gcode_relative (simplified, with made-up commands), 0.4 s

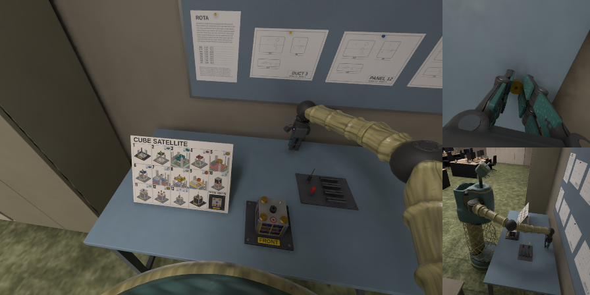R 981 -132 46, 0 0 -100, 99 16 0, 19. Base. Camera 130 24 749, 70 22 -68, 30 -95 0

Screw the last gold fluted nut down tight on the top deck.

G91 G1 X-84.0 Y10.6 Z32.4 A0.2 B-0.1 C25.9 S11.7
